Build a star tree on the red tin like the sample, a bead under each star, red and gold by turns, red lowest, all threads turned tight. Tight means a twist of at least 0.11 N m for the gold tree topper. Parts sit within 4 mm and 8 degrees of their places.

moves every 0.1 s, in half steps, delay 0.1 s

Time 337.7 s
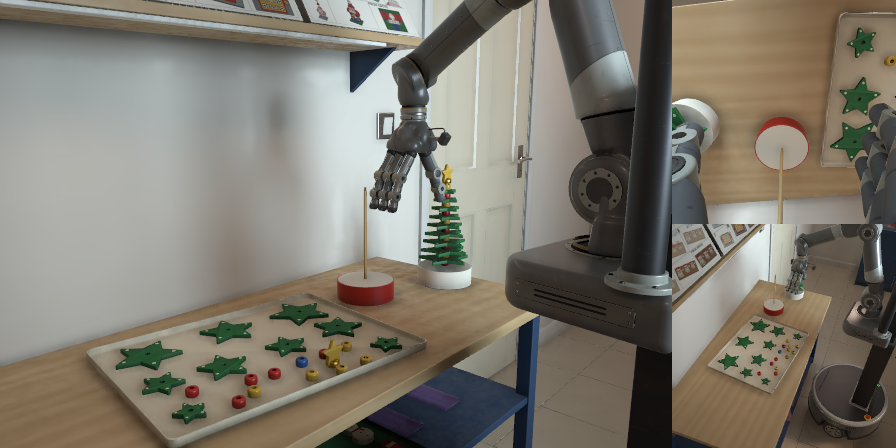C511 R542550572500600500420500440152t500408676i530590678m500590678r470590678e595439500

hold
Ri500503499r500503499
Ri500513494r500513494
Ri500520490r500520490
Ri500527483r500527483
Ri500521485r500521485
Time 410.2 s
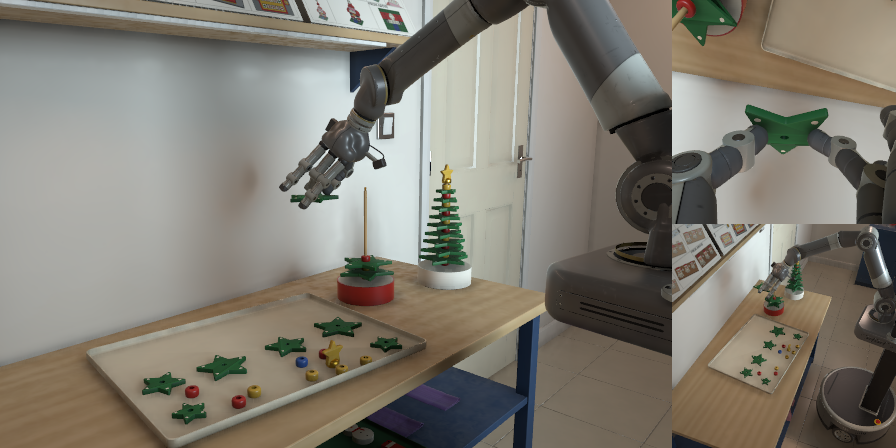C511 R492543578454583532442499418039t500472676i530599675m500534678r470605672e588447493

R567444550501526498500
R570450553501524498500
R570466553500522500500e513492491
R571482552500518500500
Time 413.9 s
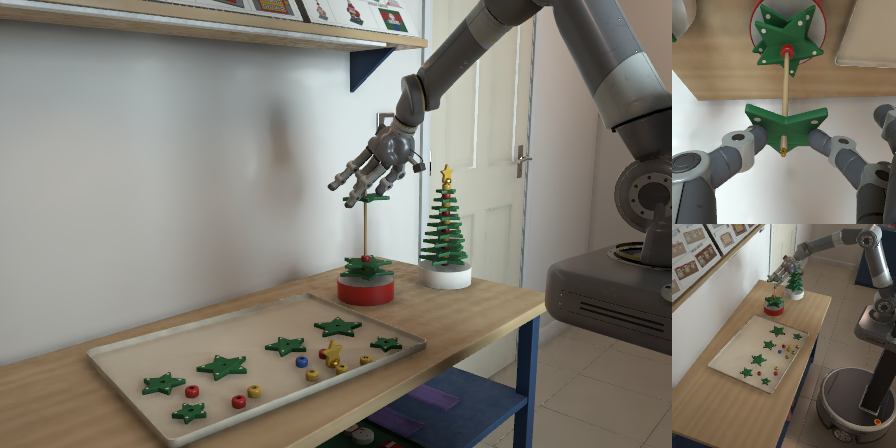C511 R522549600465583544422500437039t500472676i530594676m500534678r470607671e593446495

R500566500t500515495m500475492
R501582498t500514495i500499501m500477493
R501590498t500513496m500479494
R500590500t500515495i500499500m500475492
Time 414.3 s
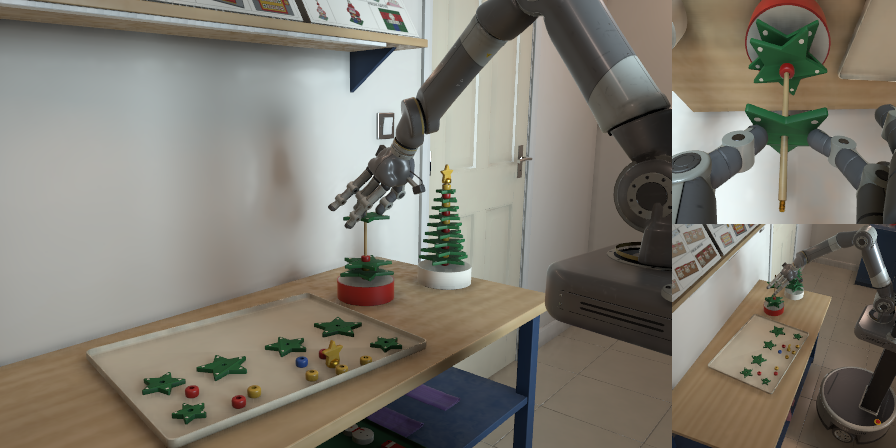C511 R521563600465583544422500437039t500472676i530595676m500534678r470607671e590450501

R501580498t500518494m500471491
R501566498t500520493i500501499m500468489
R501548498t500523491m500464486
R501534498t500525490i500501500m500461484
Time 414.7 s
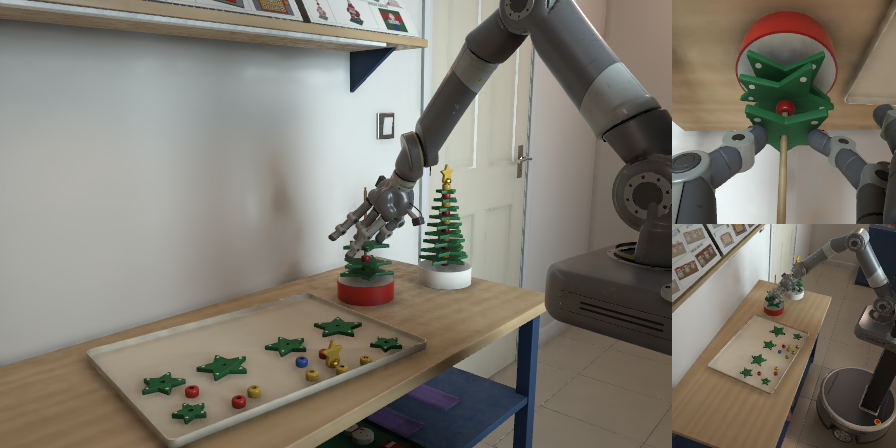C511 R521581600465583544422500437039t500472676i530594676m500534678r470607671e587456510

R502516501
R500504500
Rt500520493i500498501m500468489
Rt500514496i500496502m500477493r500499501
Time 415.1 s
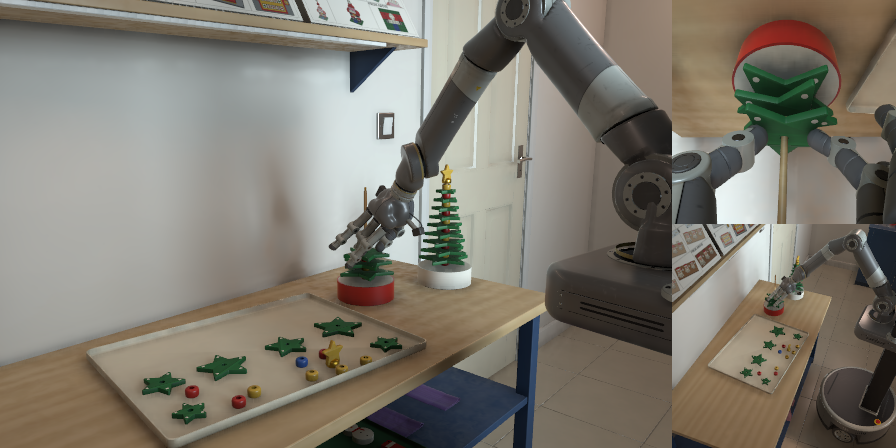C511 R521586600465583544422500437038t500472676i530595676m500534678r470607671e587458513

Rt500512496i500497501m500479494
Rt500506498i500507497m500486496r500504497
R501502498t500495500i500517491m500497499r500512491
Rt500487500i500528483m500506500r500517486
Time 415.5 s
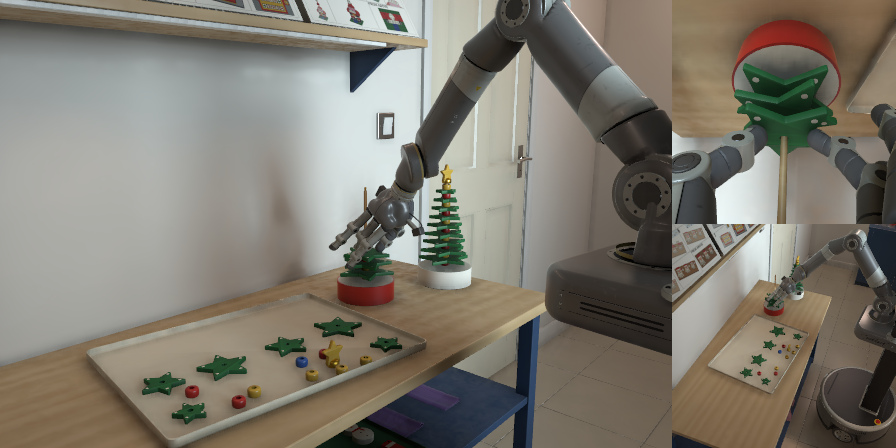C511 R521586600465583544422500437039t500472676i530593677m500534678r470607671e587458513

R502502501t500486500i500523485m500508500r500514489
Rt500487500i500515488m500509500
Rt500494500i500507494m500504500r500503497
Rt500498500m500501500
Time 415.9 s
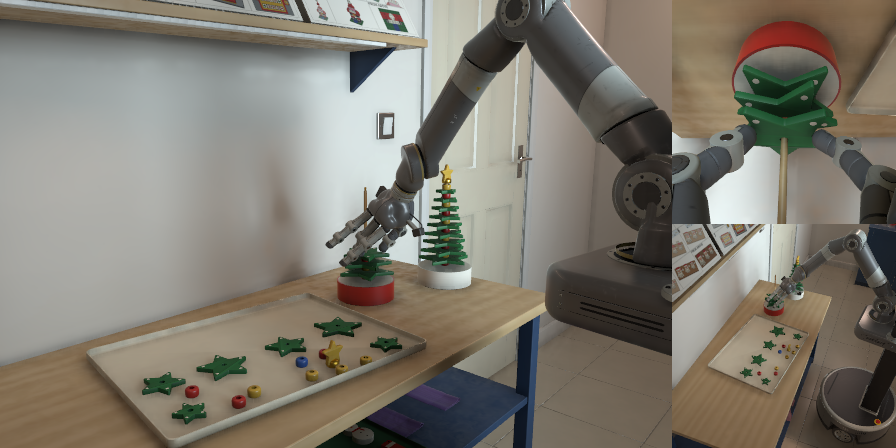C511 R522586600465583544422500437057t500459676i530621660m500540678r470624657e587458513

Rr500501499
R501496498t500504500m500496500r500503497
R506482492t500505500m500495500
R517466479500498500500t500505500m500495500
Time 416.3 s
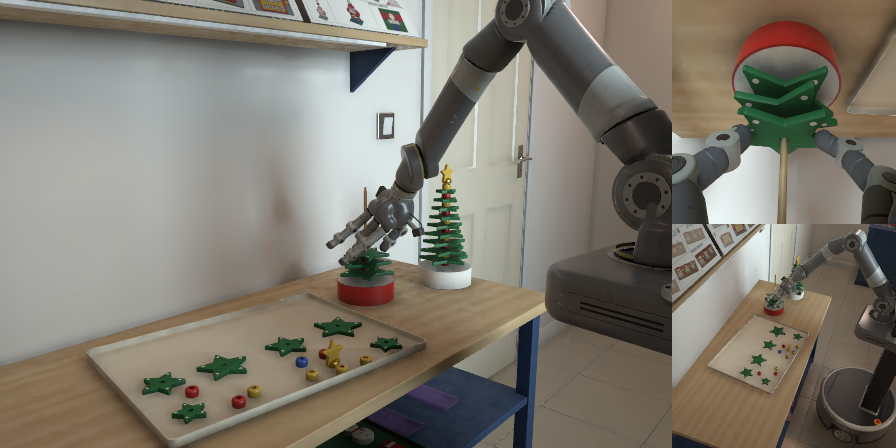C511 R522586600465583544422500437059t500457676i530625656m500540678r470621660e587458513

R534464456500494500500t500502500
R545474433498488499500t500510498i500497503m500485497r500502498
R525488415498484499500t500504499i500499501m500494499r500504496
R496500403498482499500t500512498i500496503m500484496r500501499
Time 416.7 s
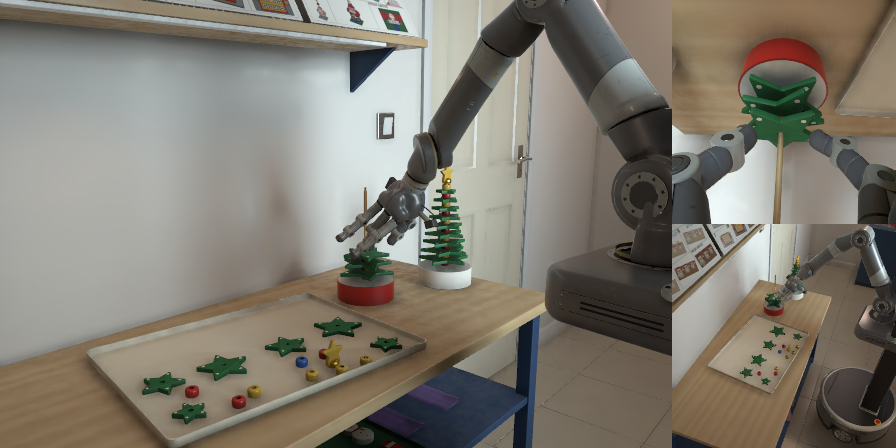C511 R528579590463583542425500434046t500463676i530625657m500532677r470620661e596451507

R472506400496480498500t500497501i500501499m500507502r500505496
R461508401496478498500t500496501
R455508405499476497500
R451510408497476496500r500504496
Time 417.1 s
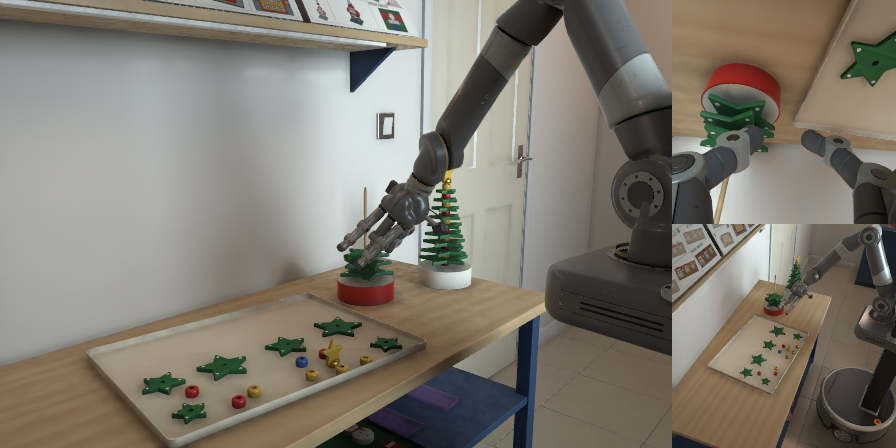C511 R524580568458584535436500423041t500466675i530624658m500530678r470621660e600446501

R448510409496474498500
R447510412498472499500r500503497
R445512411498472499500r500504496
R443512411497472496500
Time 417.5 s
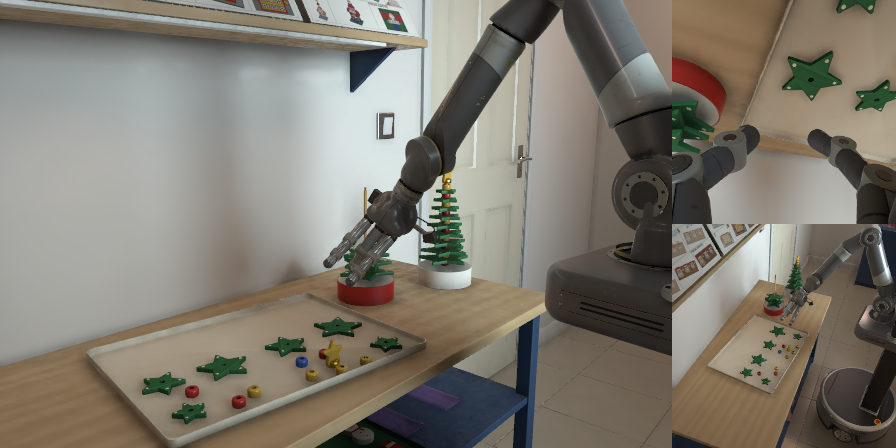C511 R512582548454585526452501412047t500464676i530624657m500534678r470621660e597446498

R444512413497472496500r500503497
R442512412498470499500
R442510412498470499500
R442510412499472497500r500503497e463510489
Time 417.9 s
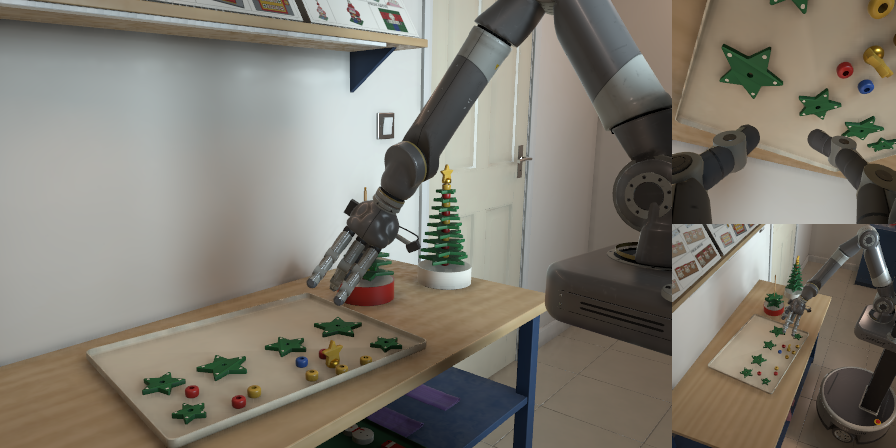C511 R499585528451586514473500404047t500464676i530624657m500534678r470621660e591448497

R445512411499472497500e457512484
R442512412499472497500e459514485
R443512415499476497500r500503497
R442514412498476499500
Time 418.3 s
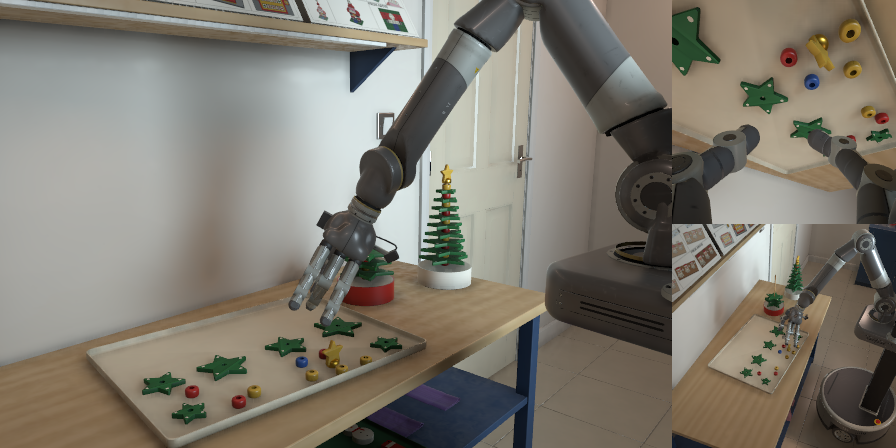C511 R487587509451587503494500400047t500464676i530624657m500534678r470620661e581451494

R443518411498476499500r500503497
R444520413500480500500r500503497
R446524414501482498500r500503497
R450528419501484498500r500503497
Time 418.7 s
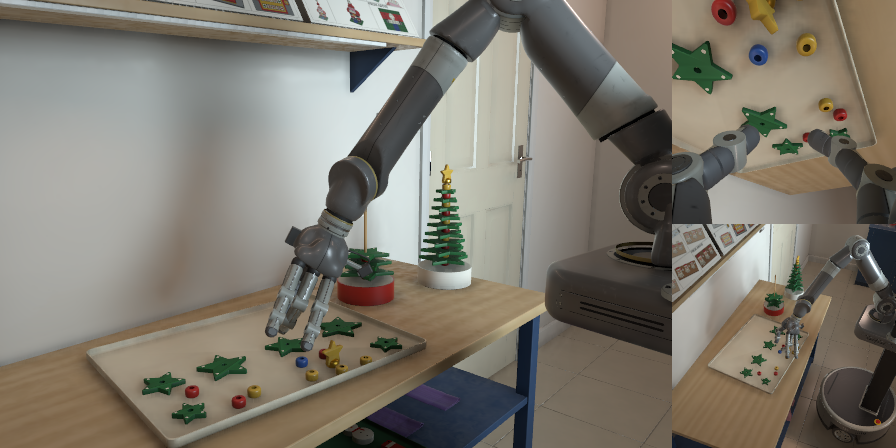C511 R474591489452588495511500401047t500464676i530624657m500534678r470618663e571456489

R459536434500488500500
R468542451500492500500r500505496
R482542473r500506495
R494536490499498502500r500506495
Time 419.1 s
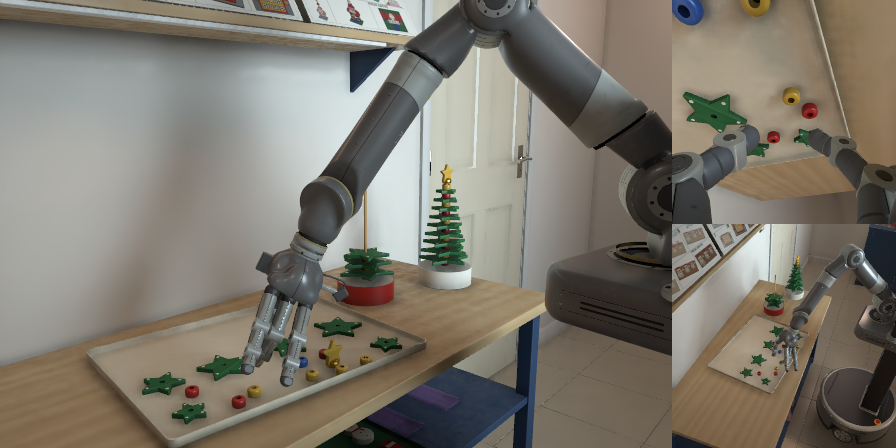C511 R464599474455589491521500402047t500464676i530624657m500534678r470616664e559463483

R500520500r500505496
Rr500505496
Rr500504496
hold
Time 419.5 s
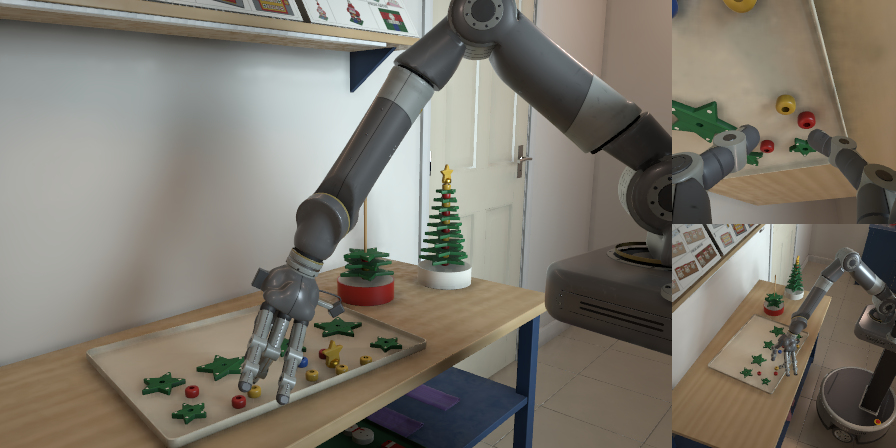C511 R463604473454588490522500402047t500464676i530624657m500534678r470622659e556466484

R502502501t500504500m500495500
R502516501m500494500
R501532498t500504500
R500536500t500504500m500494500
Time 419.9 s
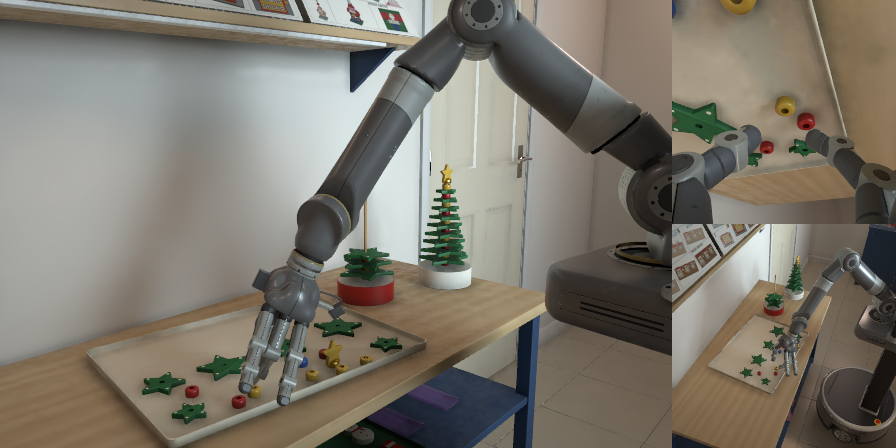C511 R463606473454588490522500402041t500466676i530624657m500531678r470620661e556467485

R500532500t500504500m500494500
R502522501t500504501m500494500
R503514499t500504501m500494500
R501510498t500505500m500494500
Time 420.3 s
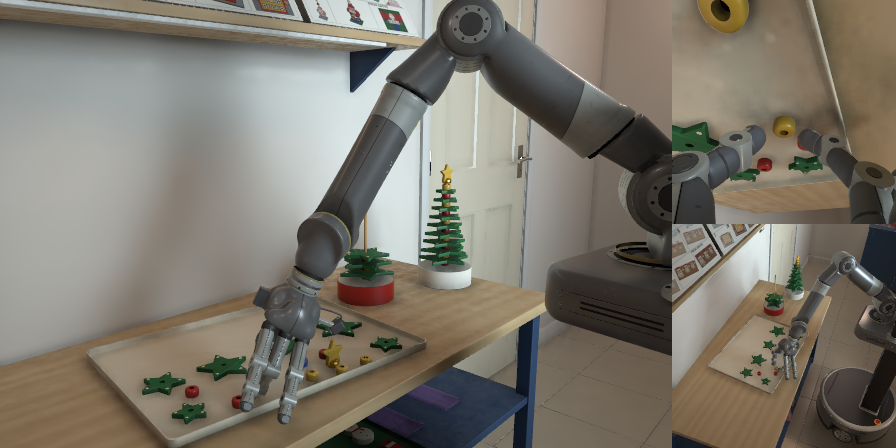C511 R463613473454588490522500402030t500470676i530624657m500524678r470620661e552471486

R500506500t500506500m500494500
Rt500506500m500494500
Rt500506500m500494500
Rt500503499m500495498
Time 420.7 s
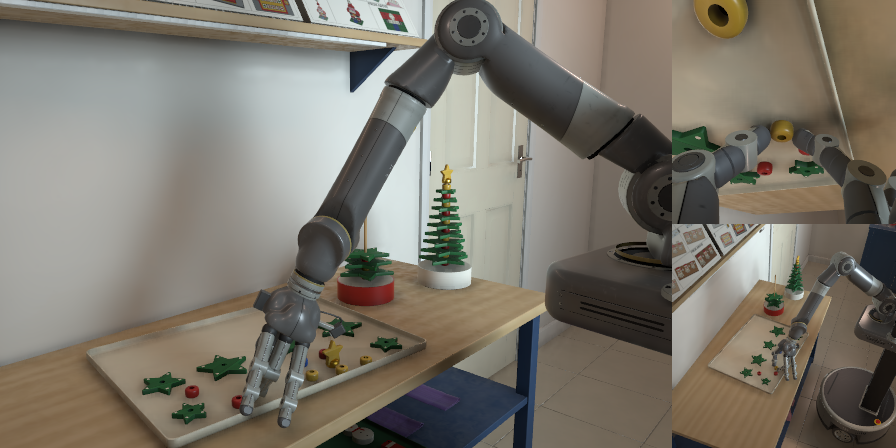C511 R463614473454588490521500402020t500475676i530624657m500518679r470620661e552472486

Rt500506497i500496503m500490495r500502499
Rt500510496i500493506m500485493r500497502
Ri500492506r500493505
R501502498t500511496i500492506r500492506
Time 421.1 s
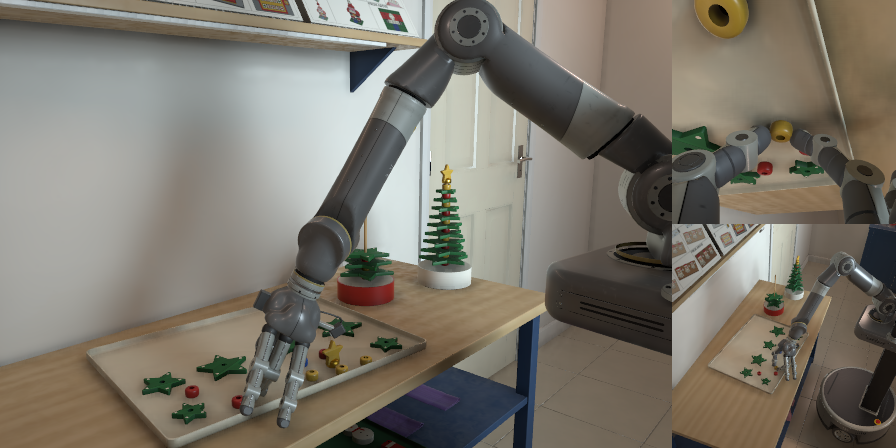C511 R463614473454588490521500402017t500475676i530621660m500516678r470619662e552472486

Ri500492506r500492506
R501500498i500492505r500492505
R501484498i500492505r500492505
R501466503t500509497i500492505m500489496r500492505
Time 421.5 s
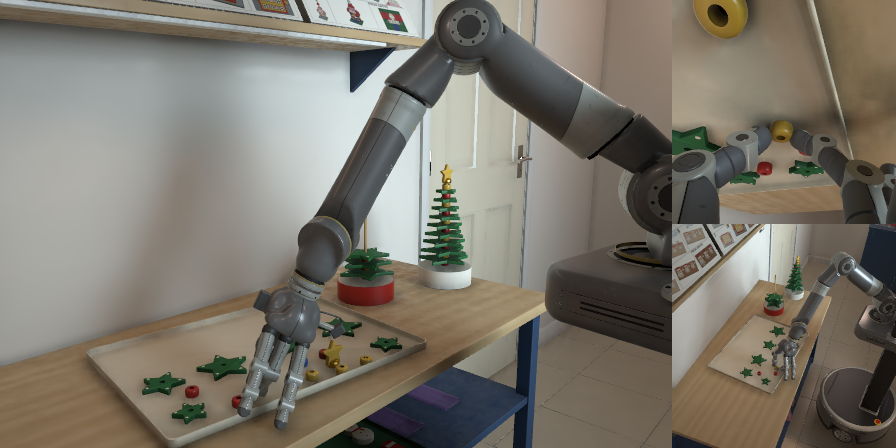C511 R463614473454588490522500402017t500475676i530611668m500516678r470609669e552472486

R506444516t500506498i500492505m500493498r500492505
R512432530t500505498i500493504m500494498r500496502
R521428550500506500500i500496502r500500499e551452509
R525430563500510500500t500507498i500498501m500491497r500500499e556452507
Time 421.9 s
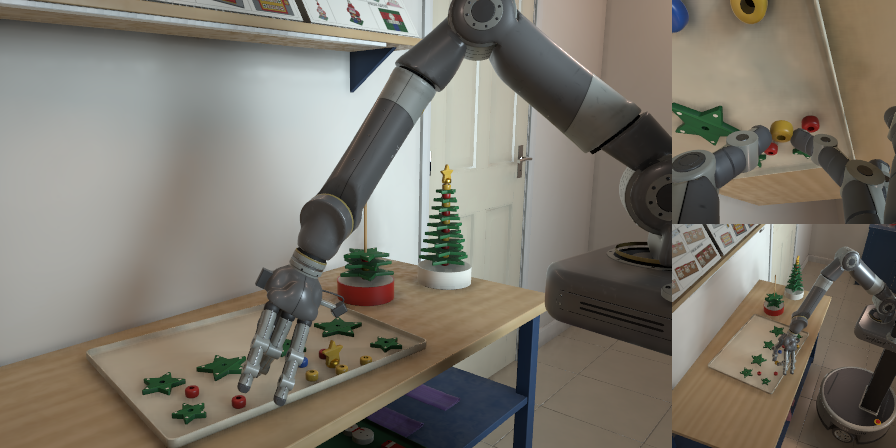C511 R465603476454588490522500402018t500476676i530601674m500517678r470600674e559465487

R528434571500512500500i500497501m500489496r500497501
R530440576499514497500t500508498i500497501m500488496r500495502
R531442579499516497500t500509497i500497501m500486495
R534444578500518500500t500510497i500498501m500485494r500497502
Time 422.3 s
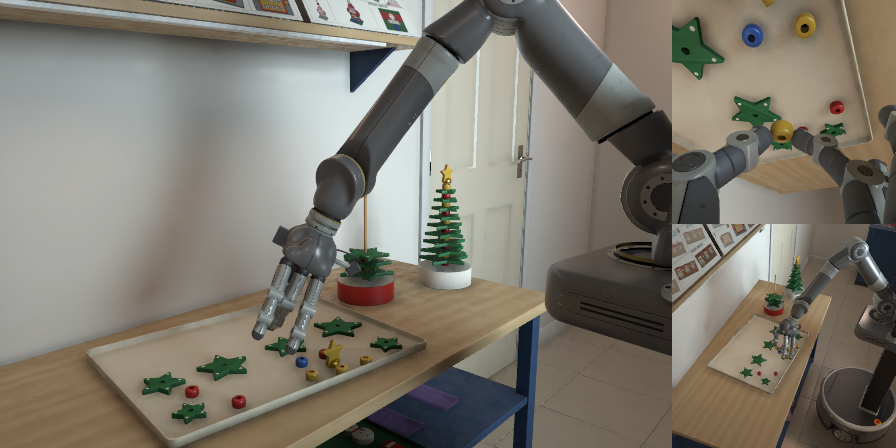C511 R471588491453588494512500401017t500476676i530597675m500517678r470598674e571455489

R533446580500520500500
R532448582500522500500
R532452582500522500500
R534452581501524498500t500509497i500499500m500488495r500499500
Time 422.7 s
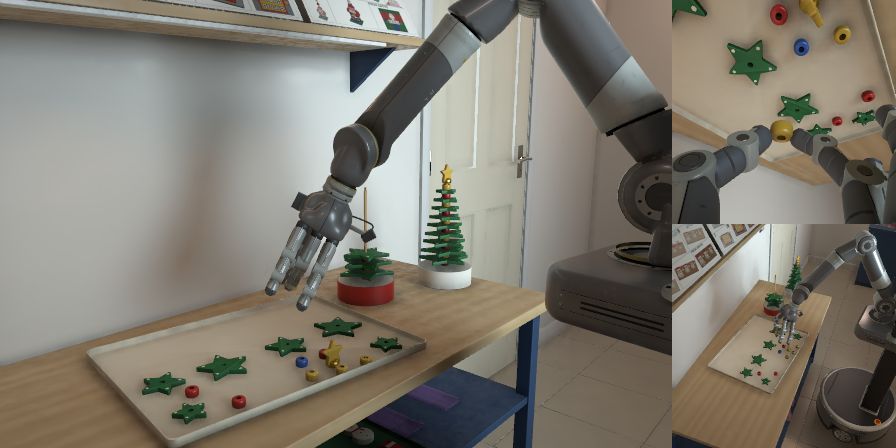C511 R478576509453588501497500400017t500476676i530595676m500516678r470595676e582449490

R535450583501524498500t500508498m500489496
R532450582500524500500t500507498m500491497
R533452584500524500500t500506498m500492497e521486484
R534452583501524498500t500505499i500501500m500494498r500501499e517488484
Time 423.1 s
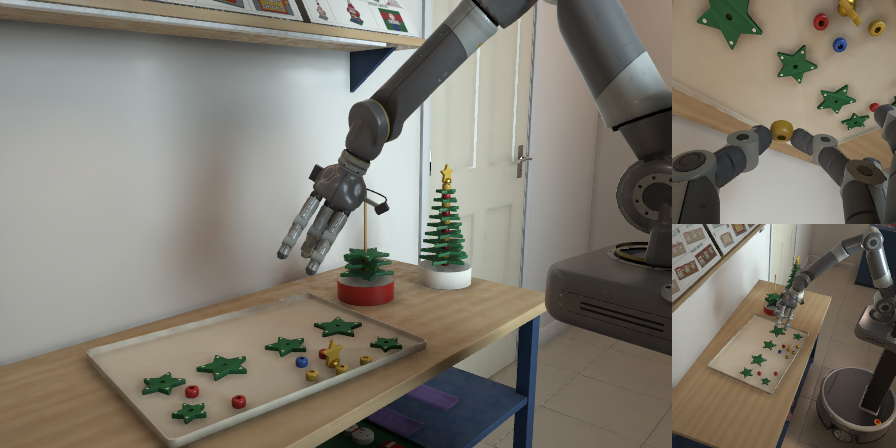C511 R486565527454588509479500402017t500476676i530594676m500516678r470594676e590445488

R533450580501524498500t500505498i500504499m500493497r500504498
R534452583500526500500i500504498
R533452584500526500500i500504498r500505498
R533452584501524498500i500504498m500493498r500504498
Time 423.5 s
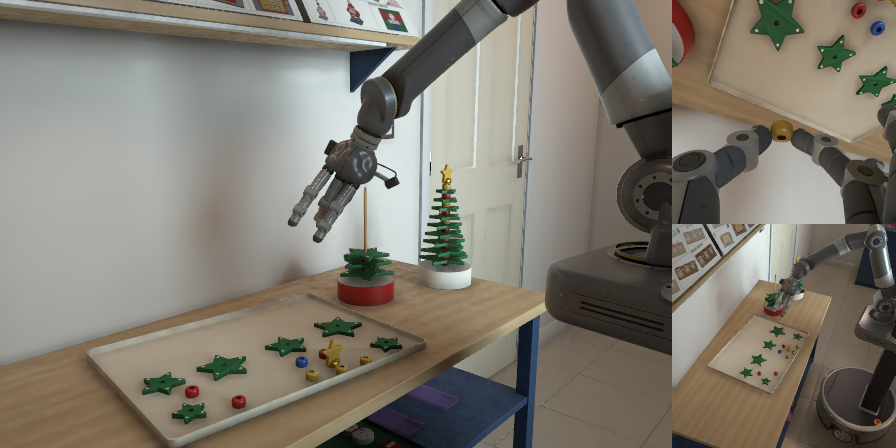C511 R494554546456588518461499408018t500476676i530598675m500517678r470597675e594443486

R533454584501522498500m500492498
R535456585500522500500t500505499m500493498r500502499
R535458585500522500500i500501499
R535460585503520499500i500501499
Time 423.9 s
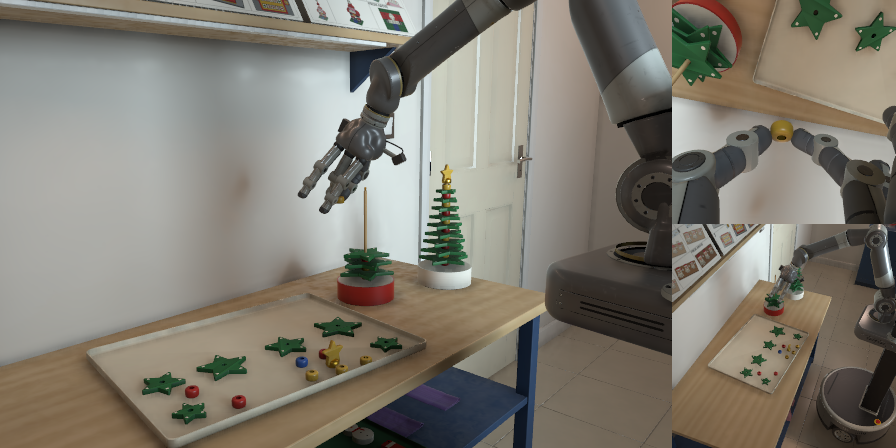C511 R501544565460588525446499416018t500476676i530601673m500517678r470601673e596442487

R534462587503518499500r500501500
R535466590500516500500
R535478588500514500500
R534490583500512500500
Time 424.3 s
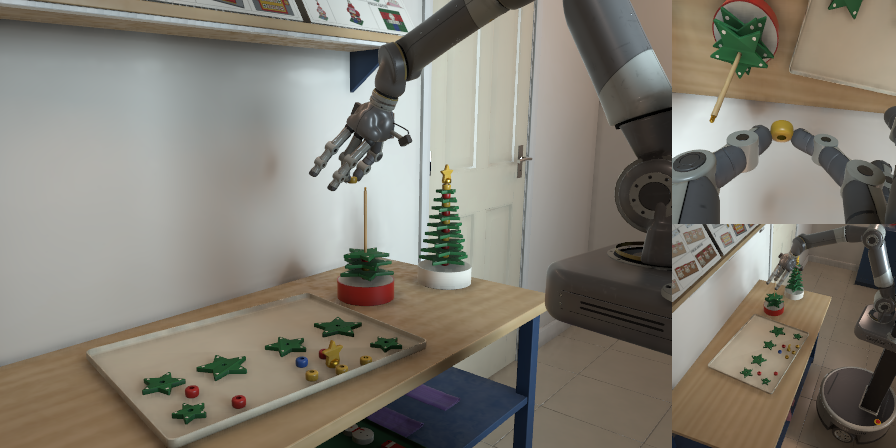C511 R509535584465588530435500424018t500476676i530602672m500517678r470603673e595444492

R528498571502510501500
R522504560502506501500
R517512539
R509516522
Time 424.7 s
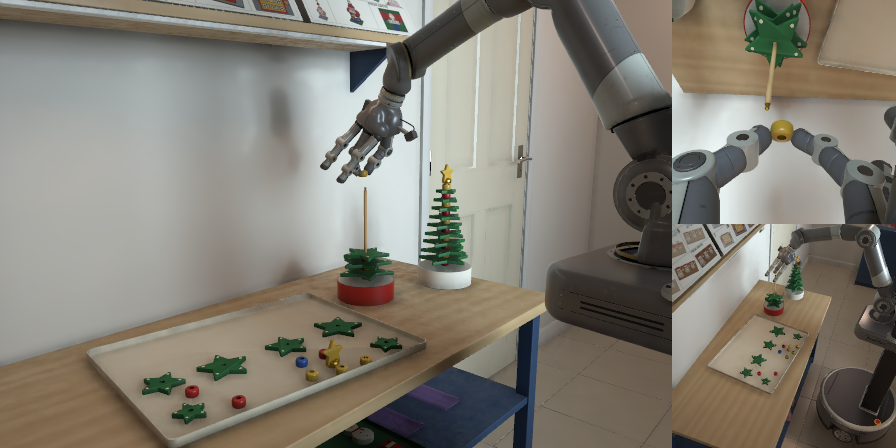C511 R516535600467588533429500429018t500476676i530602672m500517678r470603673e593448499

hold
R500502500
hold
hold
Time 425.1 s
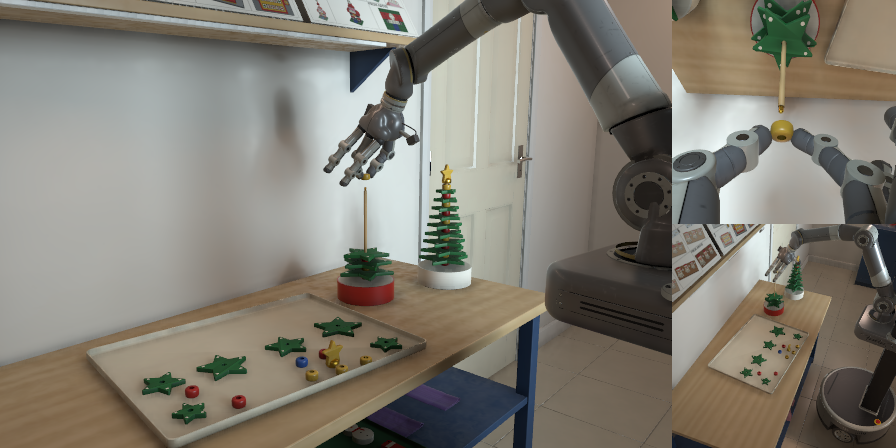C511 R517537603467588533429500429018t500476676i530602672m500517678r470603673e593449501

R501506503
R503514504e491504500
R503516504
R500514500
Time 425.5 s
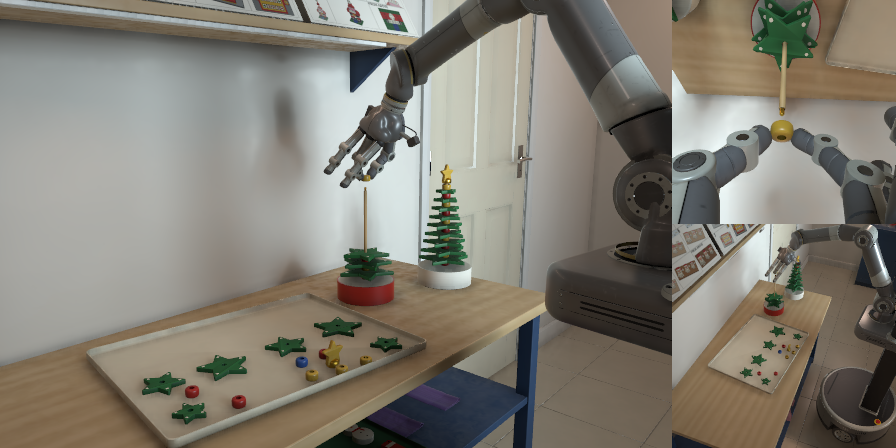C511 R518538604467588533429500429018t500476676i530602672m500517678r470603673e592449501

R500514500
R500516500
R500516500
R502516501
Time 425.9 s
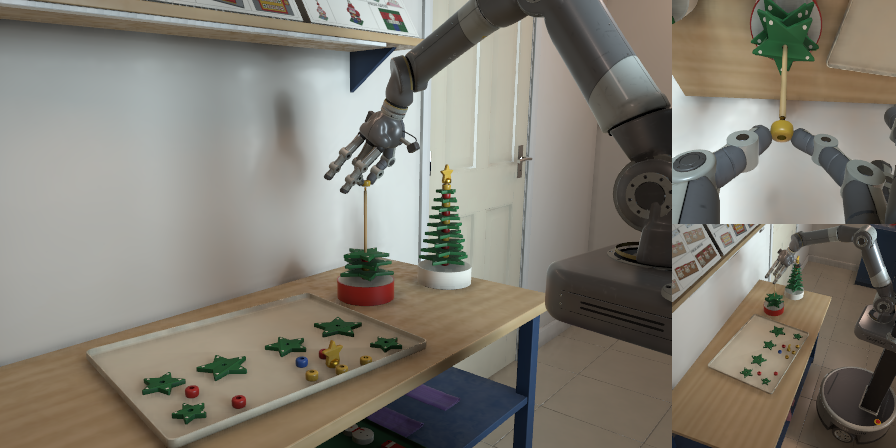C511 R517542604467588533429500429018t500476676i530602672m500517678r470603673e592450502

R503516499
R500516500
R498528499m500492497
R500544500m500493497
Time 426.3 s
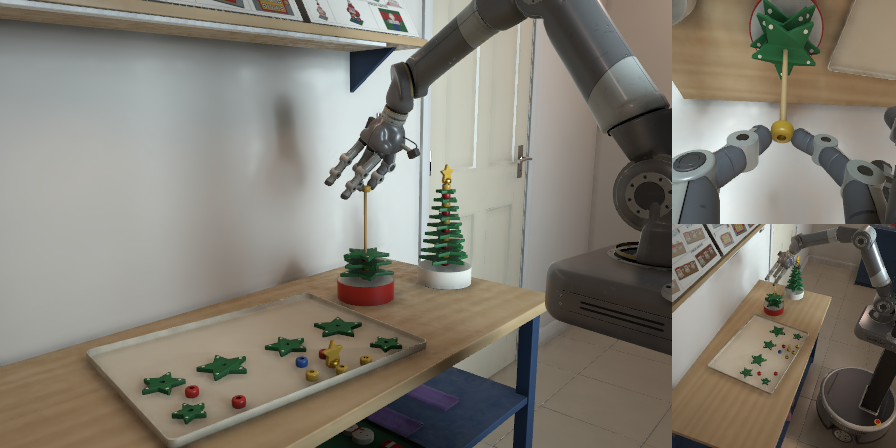C511 R518545604467588533429500429018t500476676i530602672m500517678r470603673e591450503

R500558500
R501570498t500506498i500499501m500491497r500499500
R500578500i500497502m500489496r500497501
R502580501t500508498i500495503m500488496r500495502
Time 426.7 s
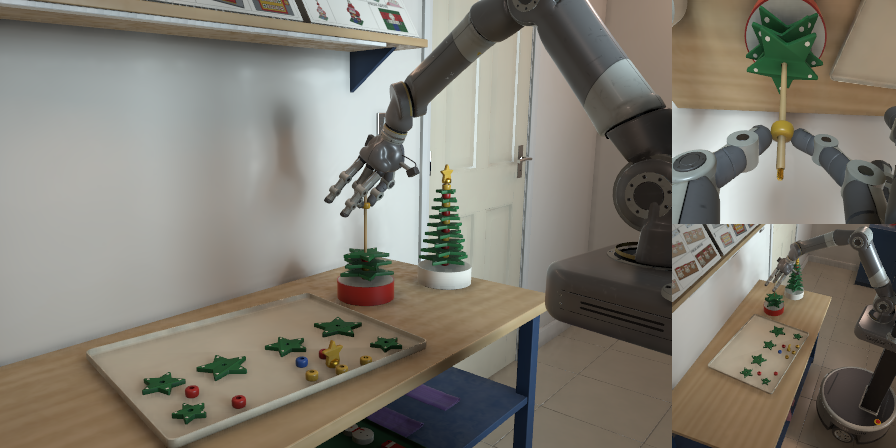C511 R517558604467588533429500429018t500476676i530602673m500517678r470602673e589453507

R501576498t500509497i500495502m500487495r500495502
R501572498i500496502m500486495r500496502
R502562501t500510496m500485494
R500550500r500498501
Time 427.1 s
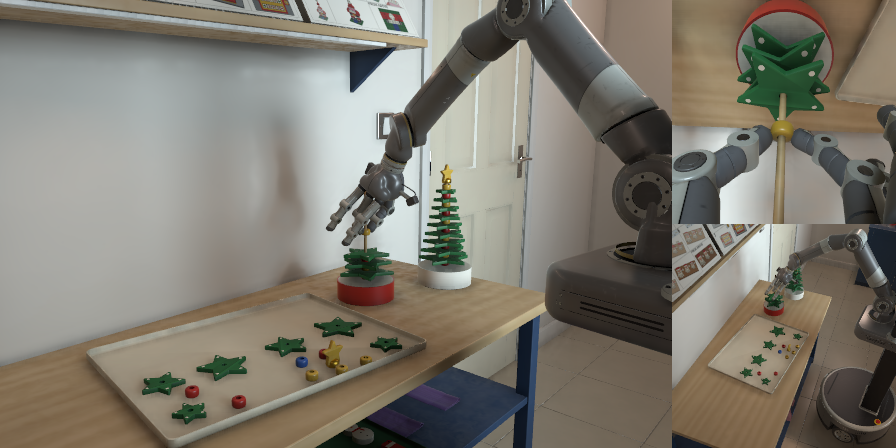C511 R517575604467588533429500429017t500476676i530596675m500517678r470597675e586458513

R501536498i500499500
R501524498t500508497i500499500m500487495
R501514498t500505499m500491497
Rt500504499i500502499m500492498r500502499
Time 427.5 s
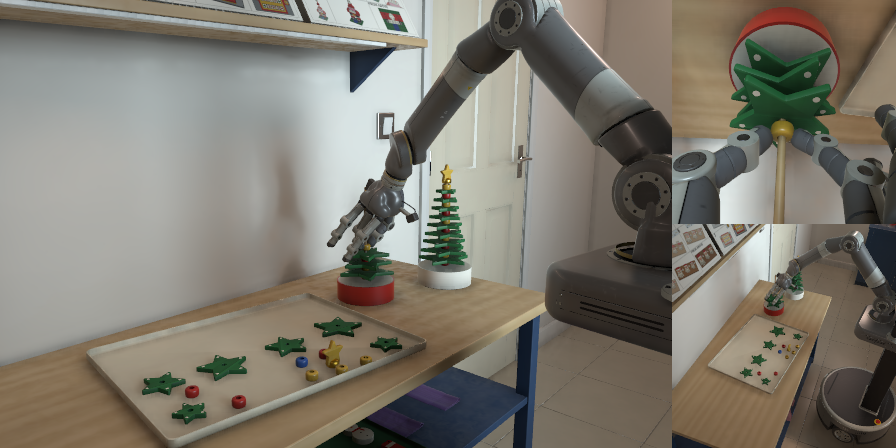C511 R517583604467588533429500429017t500477676i530595676m500517678r470595676e585462517

Ri500503499m500493498r500503499
Ri500505498r500505498
Rt500503499i500503499m500494498r500503499
Rt500501499i500499500m500498499r500499500
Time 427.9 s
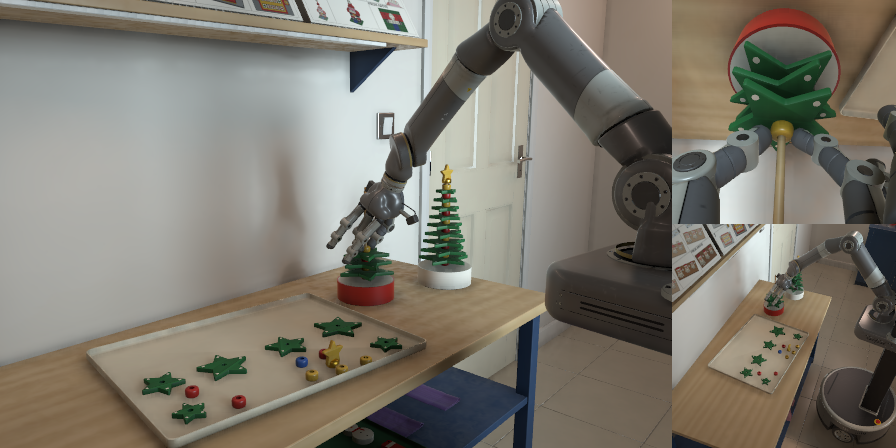C511 R517584604467588533429500429018t500476676i530598675m500517679r470598675e585462517

R500500500t500499500i500497501m500501500r500497501
Rt500498500i500497501m500502500r500497501
Rt500497500m500503500
Rt500495500m500504500
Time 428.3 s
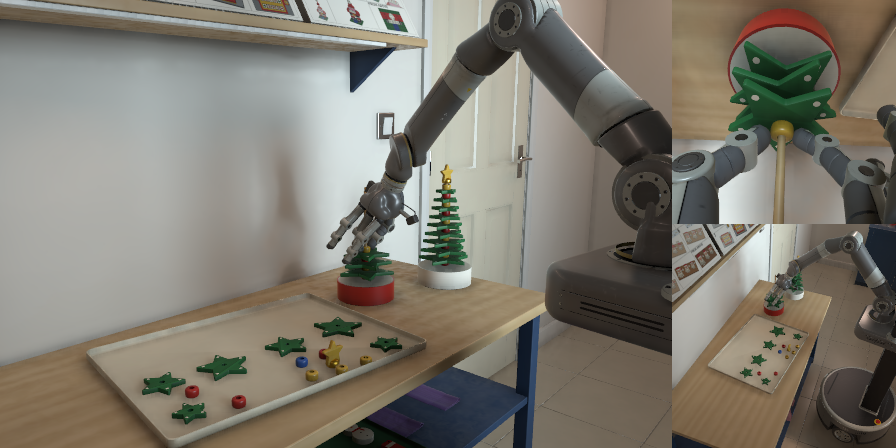C511 R517584604467588533429500429021t500474676i530596675m500519679r470597675e585462517

R502500501t500489500i500513493m500514500r500513493
Rt500492500i500517491r500517491
R500500500t500495500i500516490r500516490
Ri500515490r500514490
